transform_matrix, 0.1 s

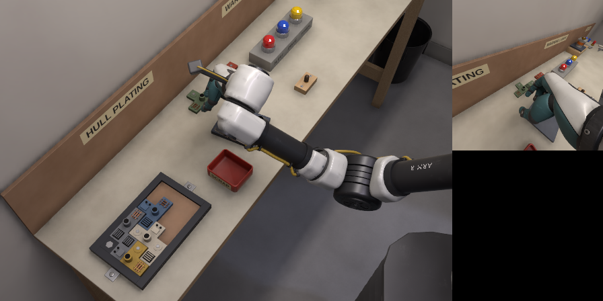R 545 -415 120, 45 3 -89, 7 -100 0, 15, tips 15 26 124, 15 68 125, 7 43 74, -10 40 66, -21 39 59. Base. Camera 368 270 945, 11 -56 -82, -98 -18 0
matrix: 0.892 0.067 0.446 0.545 0.059 -0.998 0.032 -0.415 0.447 -0.002 -0.894 0.120; gripper: 0.015; thumb: 0.015 0.026 0.124; index: 0.015 0.068 0.125; middle: 0.007 0.043 0.074; ring: -0.010 0.040 0.066; little: -0.021 0.039 0.059
base: 0.000 0.000 0.000

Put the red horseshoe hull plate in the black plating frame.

matrix: 0.882 -0.168 0.440 0.532 -0.152 -0.986 -0.072 -0.466 0.446 -0.003 -0.895 0.120; middle: 0.006 0.043 0.074
